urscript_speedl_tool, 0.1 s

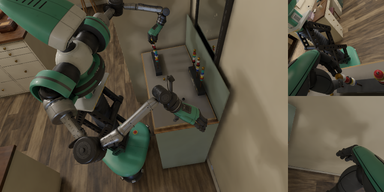R 92 708 391, 0 100 0, 97 0 -23, 96, tips 15 -12 123, 21 106 124, 4 106 125, -13 107 122, -28 104 102. L -46 820 1139, -1 100 -1, 88 1 48, 11, tips 14 -34 125, 24 -60 125, 6 -59 126, -10 -43 56, -22 -42 51. Base. Camera 1865, -11 78 61, 99 14 0

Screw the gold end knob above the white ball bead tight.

speedl(in_tool([0.000, 0.000, 0.000, 0.00, 0.00, 0.00]), a=5) # right
rq_move(0) # right
set_thumb([0.000, 0.000, 0.000]) # right
set_index([0.000, 0.000, 0.000]) # right
set_middle([0.000, 0.000, 0.000]) # right
set_ring([0.000, 0.000, 0.000]) # right
set_little([0.000, 0.000, 0.000]) # right
speedl(in_tool([-0.002, 0.008, 0.002, -0.08, 0.00, -1.97]), a=5) # left
rq_move(220) # left
set_thumb([-0.001, 0.014, 0.003]) # left
set_index([0.000, 0.000, 0.000]) # left
set_middle([0.000, -0.015, 0.001]) # left
set_ring([0.000, 0.000, 0.000]) # left
set_little([0.000, 0.000, 0.000]) # left
set_base([0.000, 0.000, 0.00])
